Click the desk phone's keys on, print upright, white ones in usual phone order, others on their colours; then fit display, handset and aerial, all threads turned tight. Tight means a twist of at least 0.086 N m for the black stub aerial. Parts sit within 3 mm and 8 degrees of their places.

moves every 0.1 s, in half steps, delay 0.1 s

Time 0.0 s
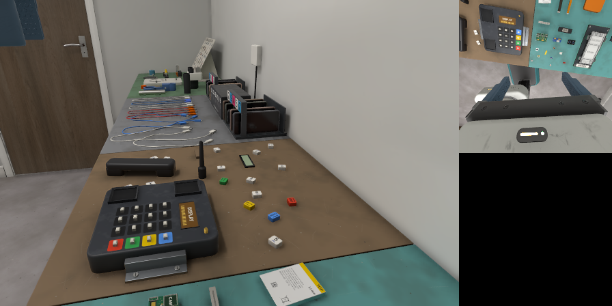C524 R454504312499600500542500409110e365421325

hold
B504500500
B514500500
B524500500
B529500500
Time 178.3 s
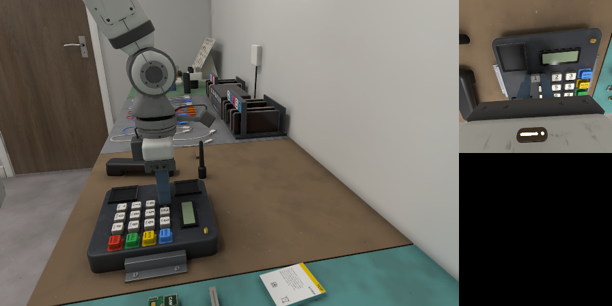C524 R466576366500600500520500402020e422436350

hold
R500488500500500500494
R501480498
R502480490
R502486484
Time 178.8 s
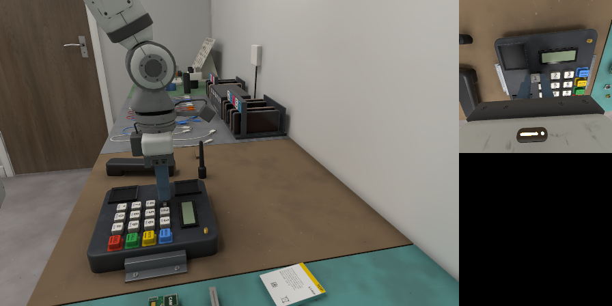C524 R466573365500600500520500402019e421435349

R502494482
R501500485
R501502492
hold
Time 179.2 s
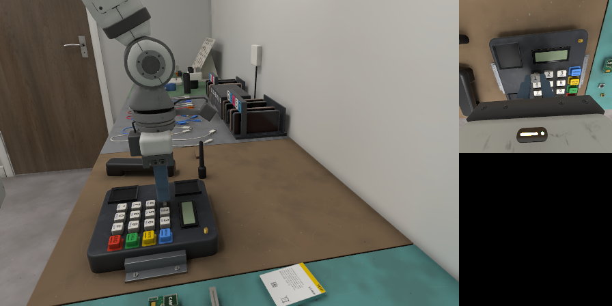C524 R466572362500600500520500402019e420434347

hold
hold
R500506500
R500510500
R500512500
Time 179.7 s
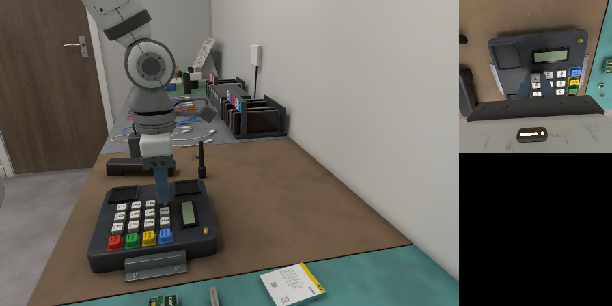C524 R466573362500600500520500402019e421435347

R500510500
R498508499
hold
R500502500
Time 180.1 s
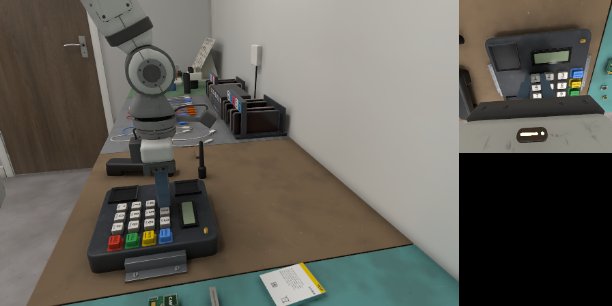C524 R466575362500600500520500402019e422435347

hold
hold
R500502500500500500510
R500502500500500500504
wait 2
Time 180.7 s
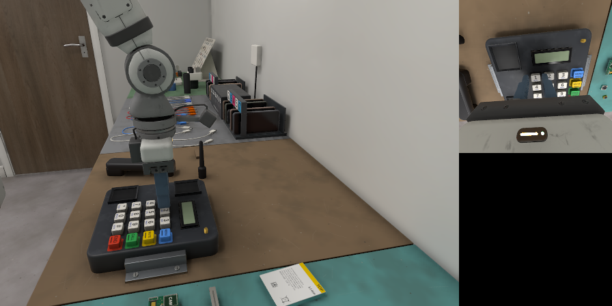C524 R466575362500600499520499402026e422436348

hold
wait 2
R500494500
R499488502
R496490516
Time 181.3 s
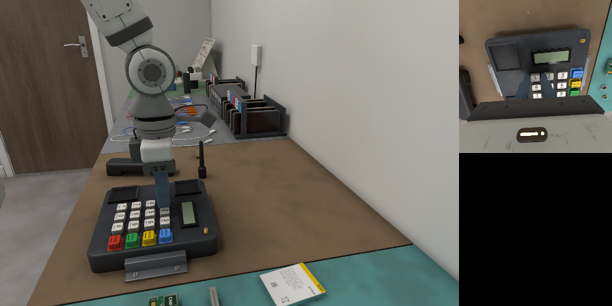C524 R466574362500600499520499402023e422435347

R494498528
R496508522
R499514508
R500522500
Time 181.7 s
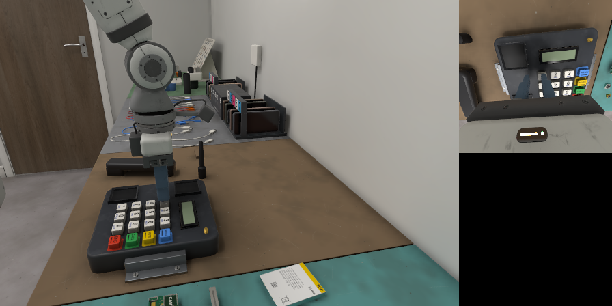C524 R465574366500600499520499402023e421435349

R500528500
R500530500
R500528500
R500514500
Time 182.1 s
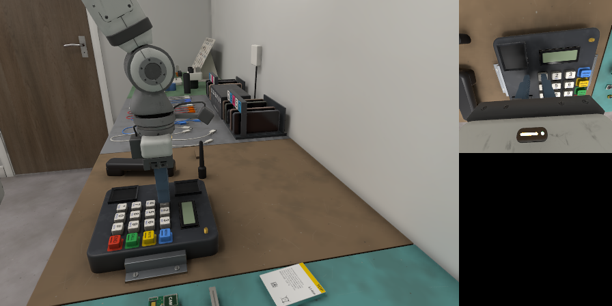C524 R465575366501600499520499402023e422436350

R500502500
R500500500
hold
hold
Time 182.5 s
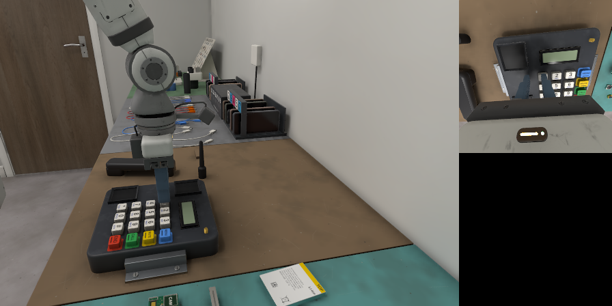C524 R465575366500600499520499402023e421436350

R499488504
R494478511502500501537
R483476530503504499500
R473482552501508498500
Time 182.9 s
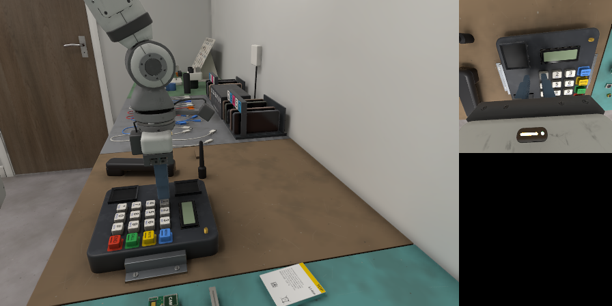C524 R465572367500600500520500402023e420435349

R462488576500510500500
R454492592499512502500
R449494601500512500500
R446498602502512501500
